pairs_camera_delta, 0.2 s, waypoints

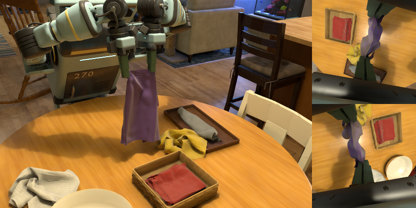R -102 -101 1023, 11 94 33, 54 22 -81, 2. L -15 -125 1078, 1 96 28, -54 -23 81, 2. Base. Camera 717, 5 -88 -47

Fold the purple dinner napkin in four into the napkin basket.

R: position x=-21 y=-3 z=+28 rotation rx=+3.4 ry=-0.5 rz=+2.3 grip=+1 | L: position x=-20 y=-3 z=+27 rotation rx=+3.5 ry=-0.3 rz=+2.4 grip=+1 | base forward=+0 left=+0 turn_left=+0.0
